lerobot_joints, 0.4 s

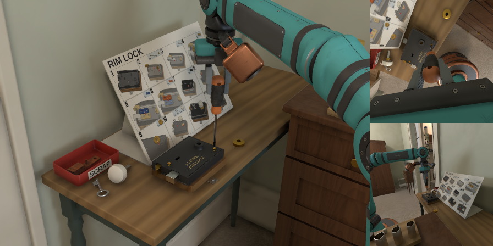R joints -1 5 82 0 92 -161, 711 13 231, 0 1 -100, -30 -95 0, 31. Base. Camera -200 497 725, 79 -35 -50, -40 -92 1
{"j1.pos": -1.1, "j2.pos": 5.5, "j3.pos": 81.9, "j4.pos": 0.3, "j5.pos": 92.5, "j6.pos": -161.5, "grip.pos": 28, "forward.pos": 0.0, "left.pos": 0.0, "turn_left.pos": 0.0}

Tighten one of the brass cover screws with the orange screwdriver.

{"j1.pos": -1.2, "j2.pos": 5.5, "j3.pos": 82.6, "j4.pos": 0.3, "j5.pos": 91.7, "j6.pos": -145.0, "grip.pos": 0, "forward.pos": 0.0, "left.pos": -0.2, "turn_left.pos": 0.0}
